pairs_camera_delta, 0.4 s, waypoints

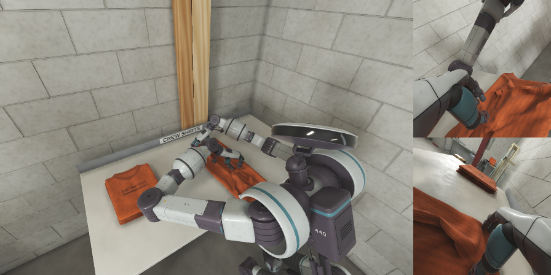R -40 81 1494, -8 80 60, -88 22 -41, 104, tips 21 -6 153, 30 118 155, 6 118 154. L 186 187 1230, 25 73 63, -95 30 3, 25, tips 22 -37 152, 30 -81 154, 6 -82 154. Base. Camera 1004, 2 -79 -61

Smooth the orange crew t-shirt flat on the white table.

R: position x=-2 y=-6 z=-7 rotation rx=+0.2 ry=+0.1 rz=-0.1 grip=+15 thumb thumb_x=+1 thumb_y=-7 thumb_z=-1 index index_x=-1 index_y=+8 index_z=+0 middle middle_x=+0 middle_y=+7 middle_z=+0 | L: position x=-16 y=+6 z=-21 rotation rx=-0.2 ry=+0.1 rz=+0.0 grip=-5 thumb thumb_x=+0 thumb_y=-1 thumb_z=+0 index index_x=+0 index_y=+3 index_z=+1 middle middle_x=+0 middle_y=+4 middle_z=+0 | base forward=+0 left=+0 turn_left=+0.0
